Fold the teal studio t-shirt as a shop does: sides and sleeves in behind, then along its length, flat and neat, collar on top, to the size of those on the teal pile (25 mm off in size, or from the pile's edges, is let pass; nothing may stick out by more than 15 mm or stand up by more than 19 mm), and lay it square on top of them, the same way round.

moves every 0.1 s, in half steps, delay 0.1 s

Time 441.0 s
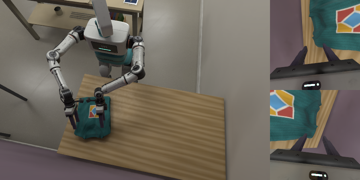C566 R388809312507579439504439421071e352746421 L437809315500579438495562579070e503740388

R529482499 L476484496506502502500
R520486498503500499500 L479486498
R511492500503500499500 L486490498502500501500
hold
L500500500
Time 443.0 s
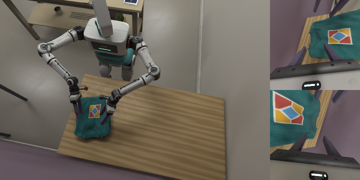C566 R393805331509563423503423437073e336741433 L434806323447572455478540589080e534751392

R494502543481500498500e462524532 L511502520508508536500
R494504543481500498500 L513500521508508536500
R494502543480500500496 L512500523508508536500
R496500544482500501500 L511500520508508536500
R497500542483500499500 L512500518506508535500
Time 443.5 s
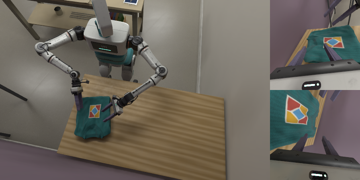C566 R391806343510548413502412452065e326749442 L437806329422552465473524593080e548764399

R496502540483500499500 L512498518505506533500
R495504537485500500497 L512498518505506533500
R496502535485500500500 L512498518506506531500
R496502533487500499500 L513498515505506528500
R498502530487500499500 L510496513504506526500
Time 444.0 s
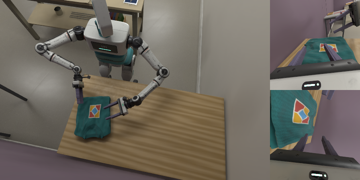C566 R390806354510534406502406466062e320759449 L441806334408527472474510596080e554782408

R498502525489500500500 L507498514505506524500
R498500521491500500500 L508498512505504519500e491546520
R499500517494500499497 L509498510504504517500
R500502511496500498500
hold
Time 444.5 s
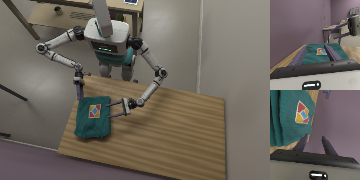C566 R390806361510525404501403475062e317764453 L444805337403508477477500597080e552795414

L500500500499500502500
hold
hold
hold
R502500494504500502496
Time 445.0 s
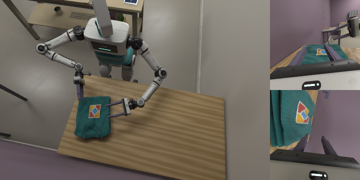C566 R390806362510524404501403476059e317765453 L444805337403507477477500597080e552796414

R507502490510500502489
R509504484513502501500
R512506481514502502490e515472470
R513508480519502502500
R514508478521502502489 L500500500
